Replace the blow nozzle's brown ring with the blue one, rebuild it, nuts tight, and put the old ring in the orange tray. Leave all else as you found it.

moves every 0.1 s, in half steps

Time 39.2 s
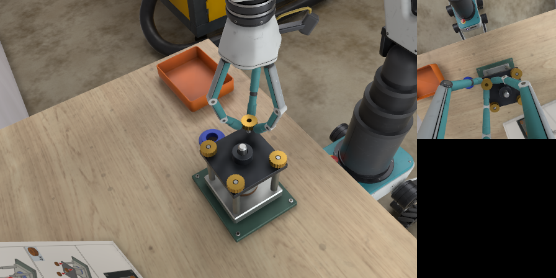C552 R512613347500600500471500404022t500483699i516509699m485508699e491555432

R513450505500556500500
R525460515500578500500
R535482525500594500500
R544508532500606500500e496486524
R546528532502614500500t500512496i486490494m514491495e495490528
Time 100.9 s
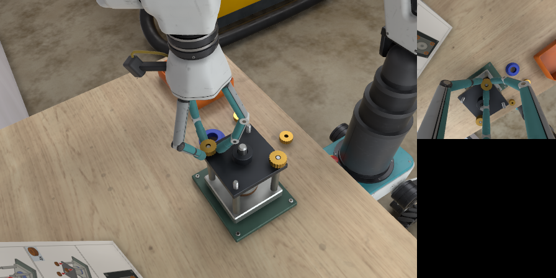C552 R495616337500600500550500587022t500483699i515509699m484508699e498542427

R504496501500356500500e492520500
R504496501500356500500i480488492
R504496501500358500500
R504496501500358500500
R504496501500356500500
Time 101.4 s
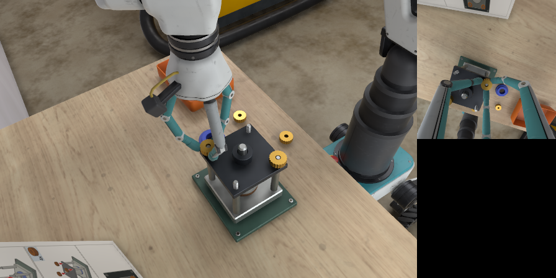C552 R495616337500600500453500588022t500483699i515509699m484508699e497546426

R504496501500356500500
R502496500500356500500e496516501
R502496500500358500500
R502496500500358500500
R502496500500356500500
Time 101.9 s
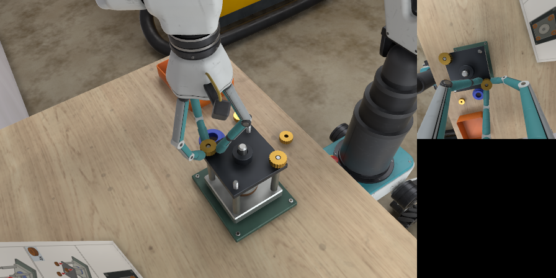C552 R495616337500600500400500508022t500483699i515509699m484508699e496549426

R502496500500356500500
R502496500500356500500
R502496500500358500500
R502498500500364500500e497514497
R502496500500402500500
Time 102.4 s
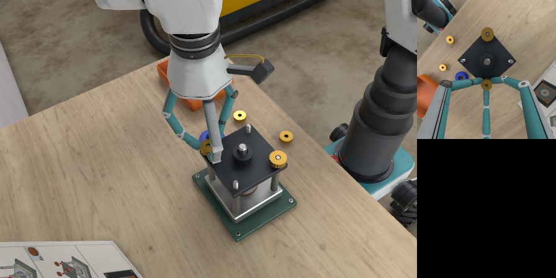C552 R495616337500600500439500421022t500483699i515509699m484508699e494553426

R502496500500444500500
hold
hold
hold
hold
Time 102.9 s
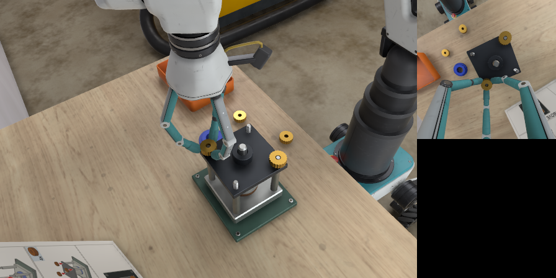C552 R495616337500600500460500408022t500483699i515509699m485509699e494553426

R502498499500506500500t500508498i490494497m511495497
R502498499500518500500t500499500i500500501m500500501
R502498499500558500500i501500500m499500500
R502498499502602500500t500499500i501501500m499501500
R502498499502636500500t500499500i501502499m498501499e506486501
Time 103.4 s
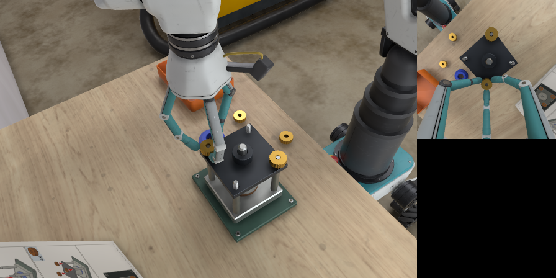C552 R495616337500600500430500428027t500481699i518510700m483510699e494553426

R504498499500650500500t500498499i501502499m497501499
R504498499500656502500t500496500i502502500m497501500
R504498501500656500500t500497500i502501500
R502498500500658500500i502501500
R502498499500658500500t500499500m499501500
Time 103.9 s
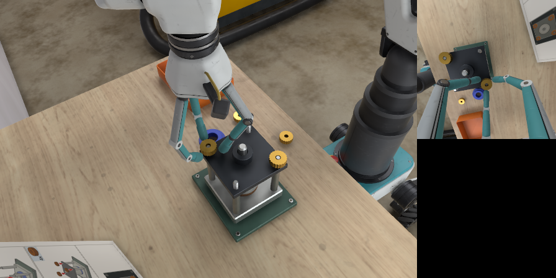C552 R495616337500600500404500528033t500477699i520512699m480511699e495549426

R502496499500658500500e506480500
R504498499500658500500t500499500i501500500
R504496501500658500500
R504500501500658500500
R502498500502658500500
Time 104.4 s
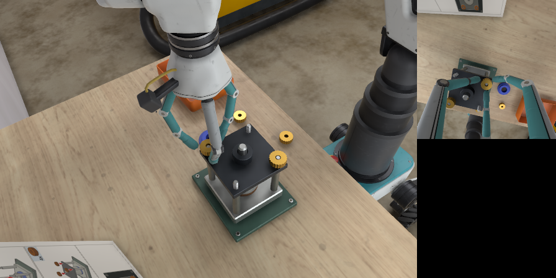C552 R495616337501600500483500598035t500476699i521512699m479512699e497545427

R502498499502658500500e509482496
R504496499502658500500
R502498499500658502500
R502498500500658502500
R502498500500658502500e513474499
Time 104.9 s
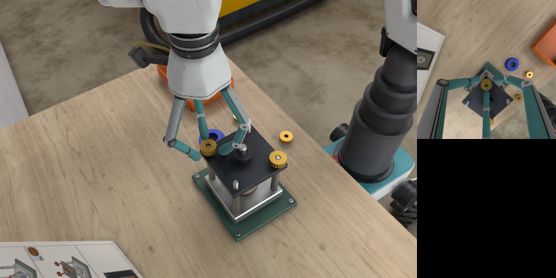C552 R495616337500600500580500560035t500476699i521512699m479512699e499541427

R504496499500658500500
R504498499500658500500
R504498499500656500500
R502498500500656500500
R502498500500658500500e518472494
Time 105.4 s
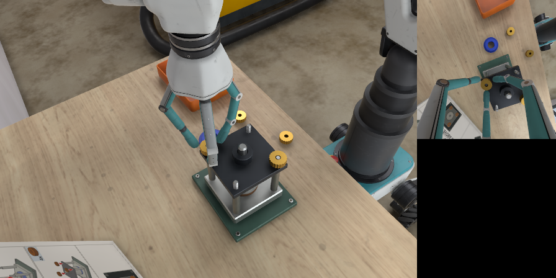C552 R495616337500600500590500455035t500476699i521512699m479512699e502535426

R502498500500658500500
R502498499500658500500
R502496499500650500500
R502496499500608500500
R502498500500562500500
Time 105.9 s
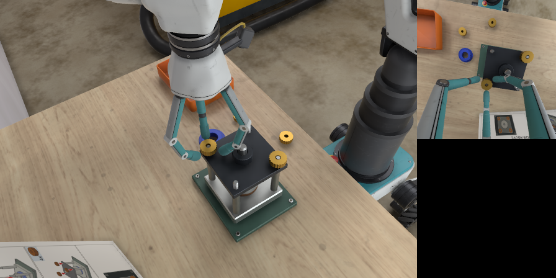C552 R495616337500600500514500401035t500476699i521512699m479512699e506529425

hold
hold
hold
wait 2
R504496499500496500500t500504500i497498500m503498500
R504496499500490500500
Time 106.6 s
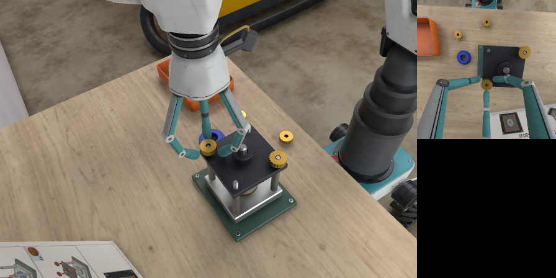C552 R495616337500600500507500400034t500477699i520512699m480512699e506529425

R502498499500476500500i497498500
R502498499500458500500t500504501i497498501m503498501
R502498499500426500500i497498501m503498501
R504498499500394500500t500504500i496498500m504498500
R502498499500372500500t500504498i495497498m505498498
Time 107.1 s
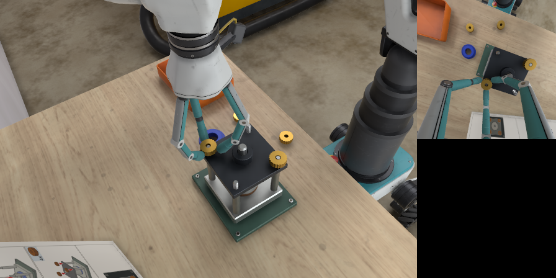C552 R495616337500600500543500410025t500481700i516510700m483509700e504531426

R502498499500362500500t500510496i488492495m513494495e484528500
R502498499500358500500t500516494i481488492m521490492
R504496499500358502500t500517494i480487491m521489491
R504498499500358500500
R504496499500358500500m520489492
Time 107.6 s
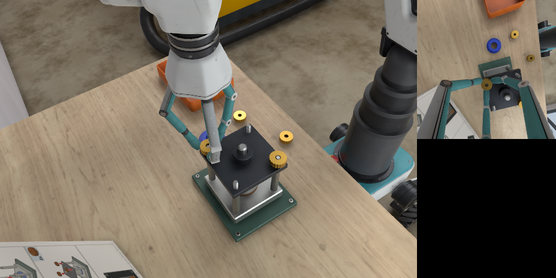C552 R495616337500600500599500485022t500483699i515509699m485508699e501536426

R504496499500356500500i481488492
R504496501500356500500e487526503
R504496501500356500500
R504496501500356500500
R504496501500356500500
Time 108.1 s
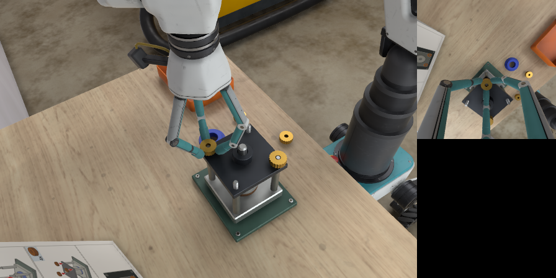C552 R495616337500600500565500576022t500483699i515509699m484508699e498541426

R504496501500356500500e492520498
R504496501500358500500
R504496501500358500500
R504496501500356500500
R502496500500356500500
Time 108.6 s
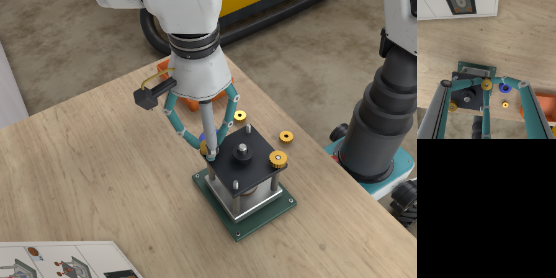C552 R495616337500600500471500596022t500483699i515509699m485508699e497545426

R502496500500356500500
R502496500500358500500e495516497
R502496500500358500500
R502496500500356500500
R502496500500356500500
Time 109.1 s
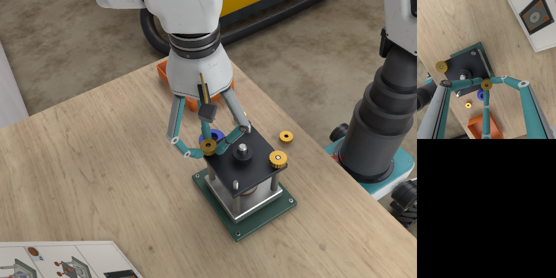C552 R495616337500600500404500527022t500483699i515509699m485508699e496549426

R502496500500356500500
R502496500500356500500e496516499
R502498500500356500500
R502496499500356500500
R502498499500364500500
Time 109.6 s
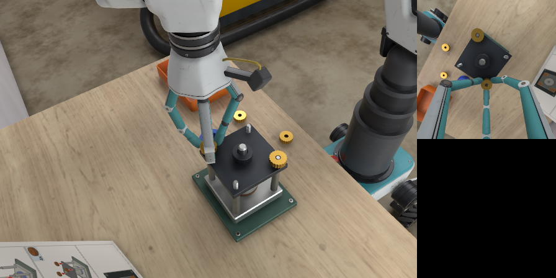C552 R495616337500600500426500433022t500483699i515509699m485508699e495552426

R502496499500402500500
R502496499500444500500
hold
hold
hold
